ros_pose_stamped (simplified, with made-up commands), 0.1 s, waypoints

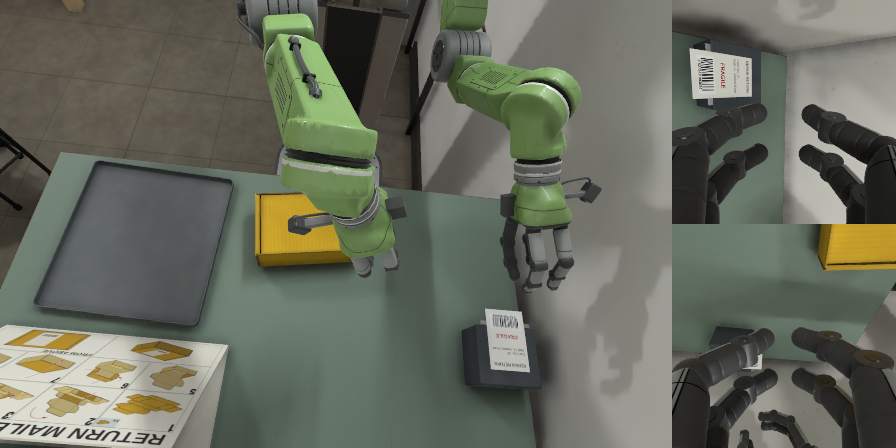R 602 58 290, -6 37 -93, -99 -16 0, 12, tips 18 -14 146, 18 14 146, -18 14 146, -18 -13 146. L 618 302 273, 72 24 -65, 67 0 74, 26, tips 18 21 146, 18 -21 147, -18 -21 147, -18 21 147. Base. Camera 810 -41 808, -41 6 -91, -7 99 10
right_pose: {position: {x: 0.6021, y: 0.0578, z: 0.2898}, orientation: {x: -0.749, y: 0.635, z: 0.143, w: 0.124}}
right_gripper: {position: 0.0122}
right_thumb: {thumb_x: 0.0183, thumb_y: -0.0144, thumb_z: 0.1463}
right_index: {index_x: 0.0184, index_y: 0.0138, index_z: 0.1462}
right_middle: {middle_x: -0.0184, middle_y: 0.0137, middle_z: 0.1463}
right_ring: {ring_x: -0.0184, ring_y: -0.0134, ring_z: 0.1463}
left_pose: {position: {x: 0.6176, y: 0.3016, z: 0.2733}, orientation: {x: 0.605, y: 0.677, z: 0.363, w: 0.208}}
left_gripper: {position: 0.0256}
left_thumb: {thumb_x: 0.0183, thumb_y: 0.0207, thumb_z: 0.1464}
left_index: {index_x: 0.0184, index_y: -0.0209, index_z: 0.1466}
left_middle: {middle_x: -0.0184, middle_y: -0.0206, middle_z: 0.1466}
left_ring: {ring_x: -0.0184, ring_y: 0.0208, ring_z: 0.1466}
base: {forward: 0.0000, left: 0.0000, turn_left: 0.000}

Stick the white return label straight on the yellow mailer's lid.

right_pose: {position: {x: 0.6016, y: 0.0556, z: 0.2901}, orientation: {x: -0.749, y: 0.635, z: 0.144, w: 0.125}}
right_thumb: {thumb_x: 0.0183, thumb_y: -0.0136, thumb_z: 0.1454}
right_index: {index_x: 0.0184, index_y: 0.0141, index_z: 0.1463}
right_middle: {middle_x: -0.0184, middle_y: 0.0140, middle_z: 0.1464}
right_ring: {ring_x: -0.0184, ring_y: -0.0137, ring_z: 0.1464}
left_pose: {position: {x: 0.6171, y: 0.2994, z: 0.2742}, orientation: {x: 0.605, y: 0.678, z: 0.361, w: 0.208}}
left_gripper: {position: 0.0261}
left_thumb: {thumb_x: 0.0183, thumb_y: 0.0209, thumb_z: 0.1465}
left_index: {index_x: 0.0184, index_y: -0.0213, index_z: 0.1467}
left_middle: {middle_x: -0.0184, middle_y: -0.0210, middle_z: 0.1467}
left_ring: {ring_x: -0.0184, ring_y: 0.0211, ring_z: 0.1467}
base: {forward: 0.0013, left: 0.0273, turn_left: -0.002}
